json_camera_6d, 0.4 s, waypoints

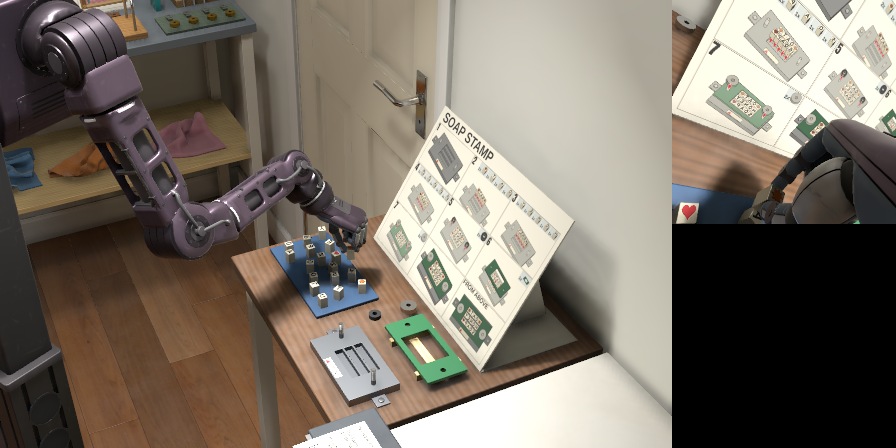R 28 43 1799, 7 82 56, 100 -3 -7, 3, tips 13 27 104, 14 49 105, 5 37 56, -8 33 50, -17 34 45. Base. Camera 1140, -3 -82 -57
{"arm": {"position": [0.028, 0.043, 1.799], "rotation": [0.040, -0.567, 0.823, 0.997, -0.033, -0.071], "gripper": 0.003, "thumb": [0.013, 0.027, 0.104], "index": [0.014, 0.049, 0.105], "middle": [0.005, 0.037, 0.056], "ring": [-0.008, 0.033, 0.050], "little": [-0.017, 0.034, 0.045]}, "base": [0.000, 0.000, 0.000]}

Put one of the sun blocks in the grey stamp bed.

{"arm": {"position": [0.039, 0.098, 1.703], "rotation": [-0.155, -0.513, 0.844, 0.973, -0.227, 0.041], "gripper": 0.000, "thumb": [0.014, 0.039, 0.100], "index": [0.016, 0.037, 0.101], "middle": [0.005, 0.038, 0.053], "ring": [-0.008, 0.034, 0.048], "little": [-0.018, 0.035, 0.043]}, "base": [0.000, 0.000, 0.000]}
